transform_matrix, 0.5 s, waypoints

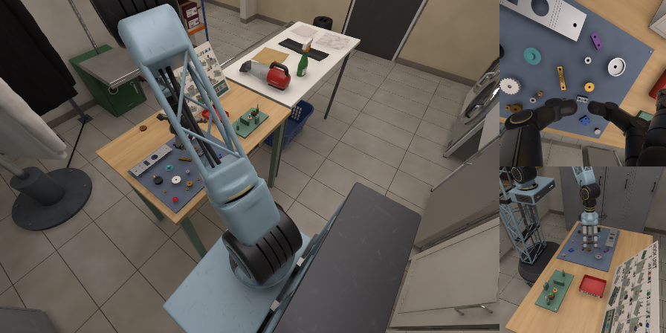R 635 -251 100, 4 -11 -99, 33 -94 11, 15, tips 0 -21 158, 30 124 157, 0 18 161, -30 124 157. Base. Camera -16 145 863, 36 -47 -81, -80 -60 0
matrix: 0.942 0.334 0.036 0.635 0.336 -0.936 -0.106 -0.251 -0.001 0.112 -0.994 0.100; gripper: 0.015; thumb: 0.000 -0.021 0.158; index: 0.030 0.124 0.157; middle: 0.000 0.018 0.161; ring: -0.030 0.124 0.157
base: 0.000 0.000 0.000

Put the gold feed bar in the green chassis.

matrix: 0.889 0.456 0.052 0.643 0.459 -0.882 -0.111 -0.203 -0.004 0.122 -0.992 0.043; gripper: 0.016; thumb: 0.000 -0.020 0.158; index: 0.030 0.123 0.158; middle: 0.000 0.017 0.160
